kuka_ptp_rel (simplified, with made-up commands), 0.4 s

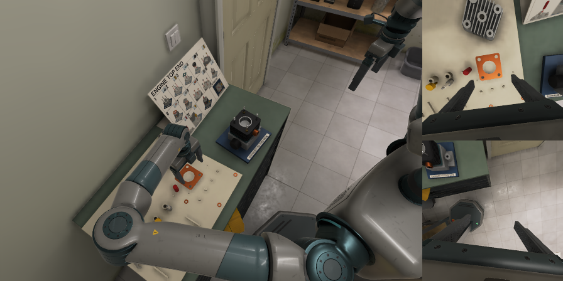R joints 159 -16 130 133 35 50 109, 353 -399 328, 0 0 -100, 0 -100 0, 128. L joints 104 48 -115 108 -83 73 71, 567 277 101, -5 -3 -100, 26 -97 1, 108. Torso joints 743. Base. Camera 168 412 988, 44 -27 -86, -62 -78 -6

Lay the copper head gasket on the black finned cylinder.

L: PTP_REL {A1 -1.62, A2 0.12, A3 -0.36, A4 -0.24, A5 -1.46, A6 -1.20, A7 0.00}
